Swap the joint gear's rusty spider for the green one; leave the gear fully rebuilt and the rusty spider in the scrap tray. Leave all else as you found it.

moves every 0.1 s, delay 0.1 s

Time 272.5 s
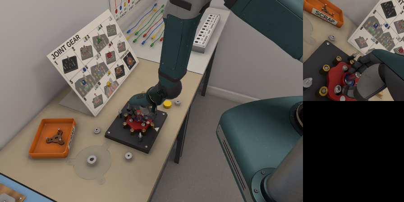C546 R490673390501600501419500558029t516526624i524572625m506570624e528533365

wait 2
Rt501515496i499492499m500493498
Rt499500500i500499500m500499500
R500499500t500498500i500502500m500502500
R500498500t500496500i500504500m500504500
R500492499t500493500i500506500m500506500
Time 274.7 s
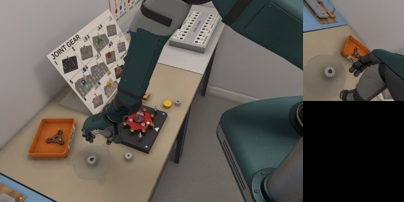C546 R456665357501600503403500525044t515517624i523576625m506577625e518530342

R482523481500495500500
R489519488500497500500
R496511494
hold
R500500499500500501500
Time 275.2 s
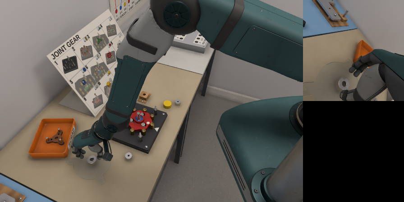C546 R449675350501600503402501519044t515517624i523576625m506577625e512541338

hold
hold
R501507500
R501514500
R500515501
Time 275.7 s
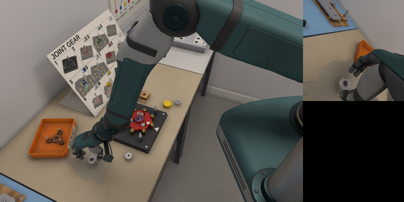C546 R449677350501600503402500519044t515517624i523576625m506577625e512542338

R500512501
R500507500
hold
hold
hold
Rt500512500i500489500m500489500
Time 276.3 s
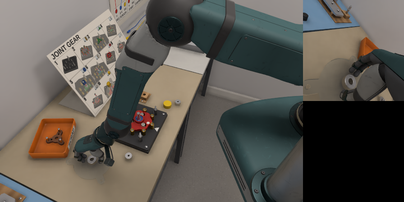C546 R449681350501600503402500519044t515517624i523576625m506577625e510547338

hold
Rt500504500i500496500m500496500
Rt500503500i500500499m500501500
Rt500507498i500498499m500499499
Rt501511497i500496499m500496498
R500499500499502500500t501509498m500496499
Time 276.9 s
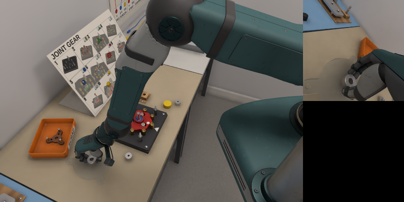C546 R449681350501600503402500519027t515526624i524568625m506569625e510547338

R500499501497504501500t501509498i499494499m500495499
R501498501497505501500
R501497500m500495499
R500494500
R500492500
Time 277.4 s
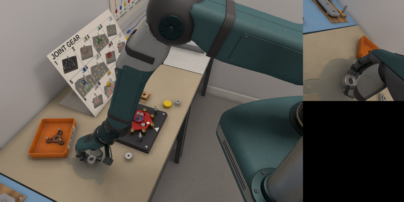C546 R449680350500600500403500524025t515528624i524567625m506568625e510546339

R500490500
R500488500
R500490500
R501495500
hold
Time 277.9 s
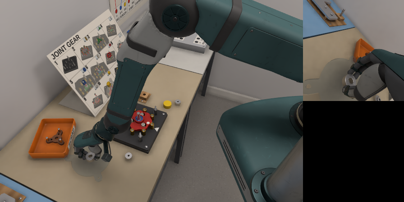C546 R449676350500600500403500524025t515528624i524567625m506568625e512542338

hold
R500491500
R501482500
R502474502
R506471506500501500500
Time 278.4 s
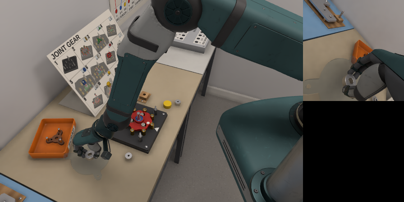C546 R449672350500600500403500524025t515528624i524567625m506568625e513539338

R515470515500504500500
R525472524500506500500
R531477531500507500500
R534482534500508500500
R535486535500509500500
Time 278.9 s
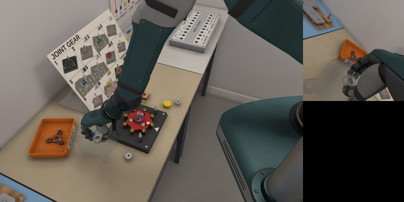C546 R458658359499600500405499531025t515528624i524567625m506568625e521525342

R536489535500509500500
R536492536501509499500
R536494537501510499500
R535497537501510500500
R534501535501510500500
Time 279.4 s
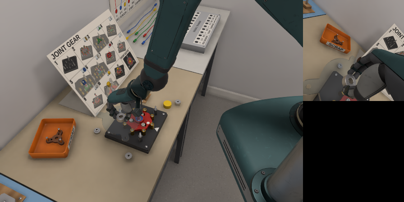C546 R477652376499600501412499547025t515528624i524567625m506568625e531517351

R528506528500508500500
R520510520500506500500
R511513511
R505512505
R501507501
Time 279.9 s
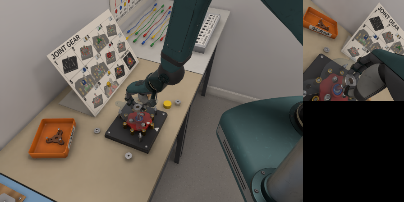C546 R489656388499600502418498558025t515528624i524567625m506568625e534519359

R501502500500500500500
hold
hold
R500501501
R499503502
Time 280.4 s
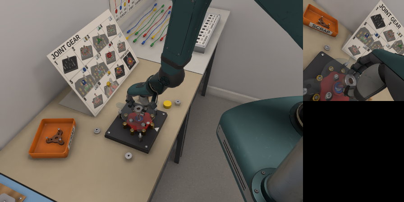C546 R490658388499600502419498558025t515528624i524567625m506568625e534521360

R500505501
R500508500
R500509500
R500509500
R501508500
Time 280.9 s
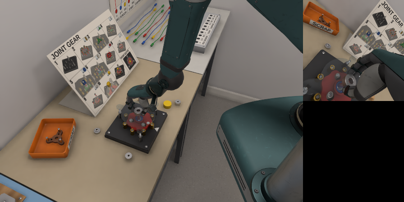C546 R489661389499600502419498558025t515528624i524567625m506568625e532524362

R500506500
hold
hold
hold
R501504500
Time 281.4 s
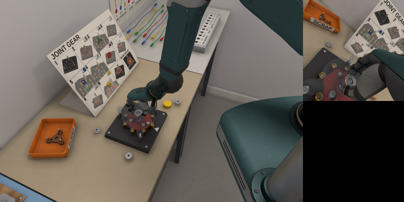C546 R489664389499600502419498558025t515528624i524567625m506568625e531526362

R501508500m500494498
R500509500
R500507500
hold
hold
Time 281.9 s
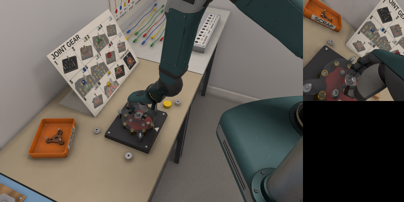C546 R489668389499600502419498558025t515528624i524567625m507568625e530529363

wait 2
Rt500504499i500497499m500497499
Rt499500500i500500501m500499500
R500499500t500498500i500502500m500502500
R500497500t500496500i500504500m500505500
R500491500t500494500i500506500m500506500
R501484501
R502477502
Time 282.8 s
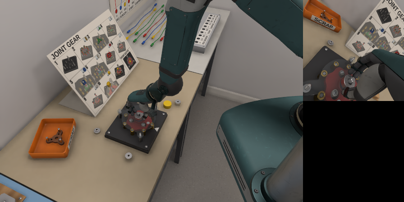C546 R489666389499600502419498558034t515523624i524571625m507572625e530528363

R506473505500502500500
R518480514499506500500
R531491525499510500500
R539501531499512500500
R541507533500512500500
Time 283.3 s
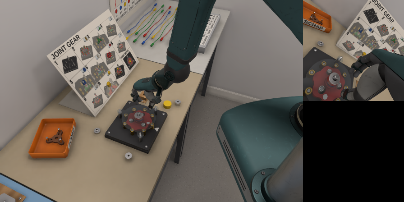C546 R496656394499600502423499564039t515520624i524574625m507574625e538519363

R541511533500512499500
R541514533499513499500
R540517533499513500500
R539521531500512500500
R535525528500510500500
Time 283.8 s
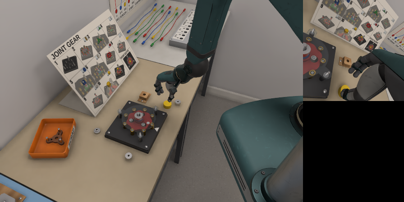C546 R517662410500600500440500580039t515520624i524574625m507574625e547523376

R530527524500509500500
R521524517500506500500
R513520510500503500500
R507511504
R503504501
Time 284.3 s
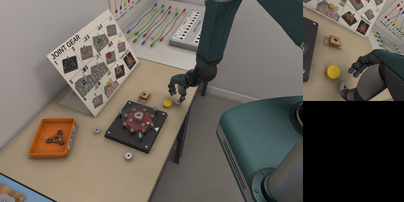C546 R530675420500600499452500588039t515520624i524574625m507574625e552535387

R501500501500500500500
hold
R501500500
R501501500t500501500i500499500
R501507500t500505500i500497500m500498500
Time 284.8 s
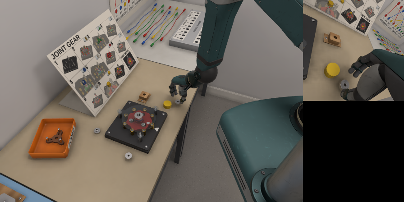C546 R530676420500600500452500588039t515520624i524574625m507574625e553536388

R502514500t500500501i500499500m499500500
R501516500t500504500i500498500m500498500
R501513500t500499500i500501500
hold
R501502500i500501500
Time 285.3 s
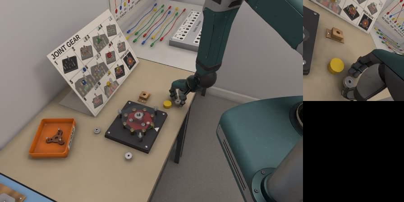C546 R531682420500600500452501588034t515523624i524572625m506573625e552541390

hold
hold
Rt500506500i500494500m500494500
Rt500501500i500499500m500499500
Rt500506499i500497499m500498499
Rt500504500i500494500m500495500
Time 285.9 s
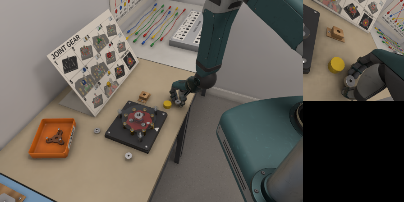C546 R531682420500600500452500588030t515524624i524570625m507569625e552542390

Ri500495500m500496500
Rt500503500i500496500m500496500
Rt500504500i500496500m500496500
Rt500503499i500498499m500499499
Rt501507498i499496499m500498499
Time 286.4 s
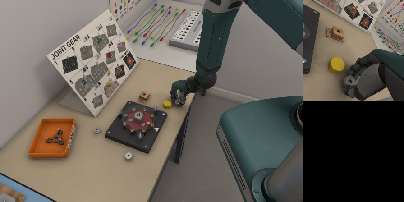C546 R531682420500600500452500588021t515528625i524564626m507564625e552542390

R500500500t501511497i499495498m499496498
R500499500
R500494500i499494499m500495499
R499487500
R497479498
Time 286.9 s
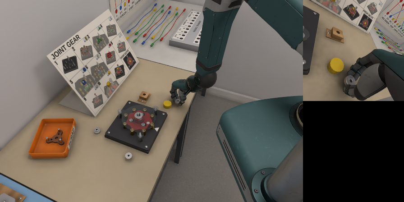C546 R531681420500600500452500588019t515530624i524564625m506564625e552541390

R493472494500498500500t501510497i499494498m500495498
R485468487500495500500
R478467481500493500500
R472471476500491500500
R468476474500490500500
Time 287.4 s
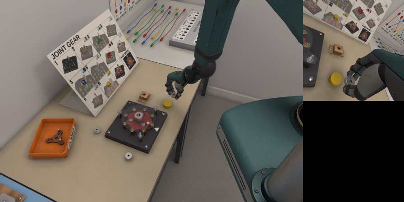C546 R524665415500600500446500584019t515530624i524563625m507564625e551527382

R465483472499489500500
R466489472499489499500
R472498477499491500500
R479505483500494500500
R488510490
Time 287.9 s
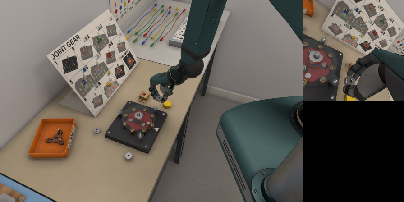C546 R508660402501600500432501573019t515530624i524563625m507564625e543520371

R495511495500499500500
R498508498
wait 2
R500500500500500500500
hold
R500502500
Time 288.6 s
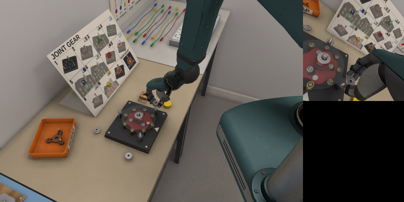C546 R506663401501600500430501572019t515530624i524563625m507564625e540524371

R500505500
R500506500
R500505500
hold
hold
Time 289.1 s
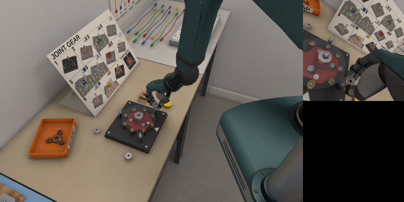C546 R506665401501600500430501572019t515530624i524563625m507564625e539526372

hold
R500502500
R500503500
R500503500
hold
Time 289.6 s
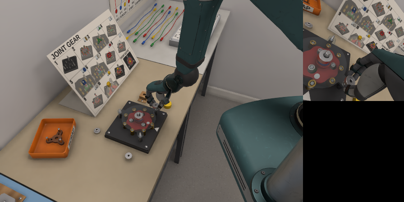C546 R506666401501600500430501572019t515530624i524563625m507564625e539527372

hold
R501499500t502508498i499496499m500496499
Rt501503500i500499500m500499500
R500499500t500499500i500501500m500501500
R500497500t500497500i500503500m500503500
R500491500t500495500i500505500m500505500
R500485498t500493500i500507500m500507500
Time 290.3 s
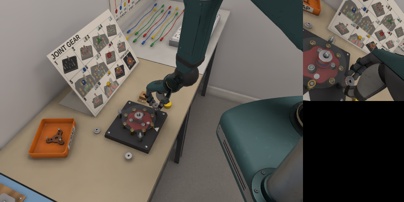C546 R506666401501600500430501572024t515527624i524566625m507566625e539526372

R496480491500498500500t500495500m500505500
R491479483500495500500
R485483470500492500500
R479489460500489500500
R476495454500488500500
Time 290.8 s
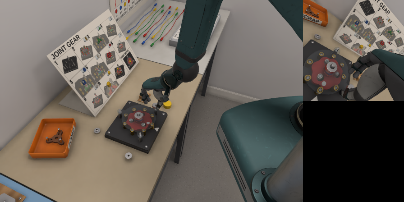C546 R501656392501600500424501565035t515521624i524572625m507572625e540518365

R475501453500487500500
R475506452500487501500
R475510453499488501500
R476517454499488500500
R478523457500488500500
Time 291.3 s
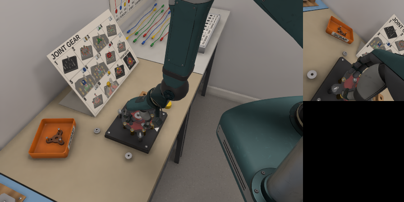C546 R488659369500600500412500547035t515521624i524572625m507572625e530519352

R482529464500491501500
R486532473499493501500
R492529482
R496523490500498500500
R498513495
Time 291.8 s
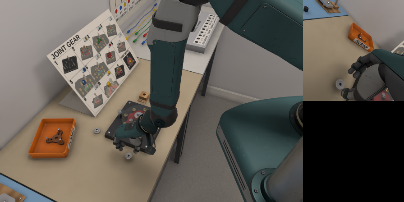C546 R481673355500600500406501535035t515521624i524572625m507572625e518532345

R499504498
hold
hold
R501508500500500500500
R501515500
R500517500
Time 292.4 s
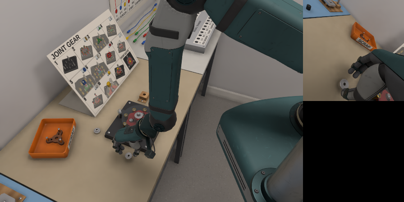C546 R481677354500600500406500534035t515521624i524572625m507572625e516536345

R500513500
hold
R501502500
R500500500
hold
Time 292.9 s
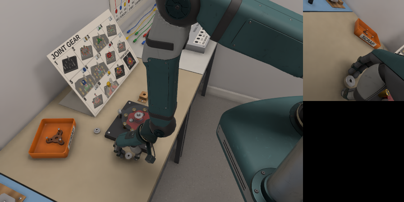C546 R481682354500600500406500534035t515521624i524572625m507572625e514541346

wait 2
Rt500511500i500489500m500489500
Rt500504500i500498500m500499500
Rt500503500i500496500m500497500
Rt500503500i500495500m500495500
Ri500495500m500495500
